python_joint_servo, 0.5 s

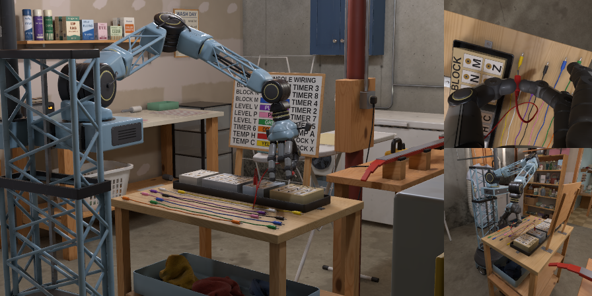R joints -11 69 -66 105 -106 -50 -89, 603 -419 154, 0 -21 -98, -100 -6 1, 3, tips 0 -15 159, 30 94 177, 0 12 162, -30 95 176. Torso joints 679. Base. Camera -1437 -1426 607, 83 53 -16, 53 -85 -1
arm.servo_j([-0.189, 1.211, -1.147, 1.839, -1.854, -0.872, -1.562])
arm.gripper.move(0.003)
arm.move_thumb(0.000, -0.015, 0.159)
arm.move_index(0.030, 0.094, 0.177)
arm.move_middle(0.000, 0.012, 0.162)
arm.move_ring(-0.030, 0.095, 0.176)
torso.move(0.679)
base.move(0.000, 0.000, 0.000)

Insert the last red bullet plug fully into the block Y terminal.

arm.servo_j([0.014, 1.188, -1.042, 1.609, -1.930, -1.215, -1.414])
arm.gripper.move(0.000)
arm.move_thumb(0.000, 0.008, 0.142)
arm.move_middle(0.000, -0.024, 0.132)
